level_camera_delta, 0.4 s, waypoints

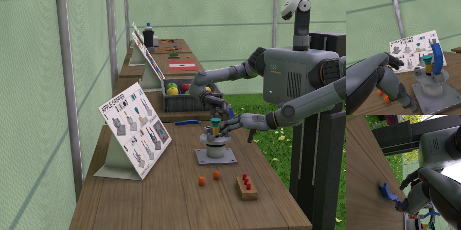R 217 609 1880, 3 71 -71, 94 -26 -22, 19, tips 17 22 123, 26 71 125, 6 44 75, -13 40 66. L 223 525 1453, -46 78 42, 88 46 11, 96, tips 17 13 122, 29 -106 123, 6 -107 125, -18 -107 121. Base. Camera 1510, -1 29 96, 100 2 0

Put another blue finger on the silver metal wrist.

R500532499499500500502t500498500i500502500m500500501r500500501 L500500500 B500500500
